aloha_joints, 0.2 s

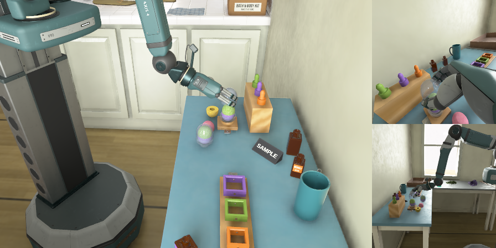R joints -20 63 106 -49 65, 634 247 117, 34 70 -62, 90 -45 -1, 46, tips 15 14 124, 21 75 125, 4 76 125. Torso joints 737. Camera 1026 -543 617, -48 67 -57, 82 57 -2
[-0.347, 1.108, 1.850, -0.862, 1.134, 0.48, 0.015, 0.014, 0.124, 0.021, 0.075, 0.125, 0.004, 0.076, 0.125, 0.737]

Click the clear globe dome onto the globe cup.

[-0.347, 1.134, 1.831, -0.869, 1.133, 0.33, 0.016, 0.035, 0.121, 0.020, 0.062, 0.122, 0.004, 0.068, 0.123, 0.737]
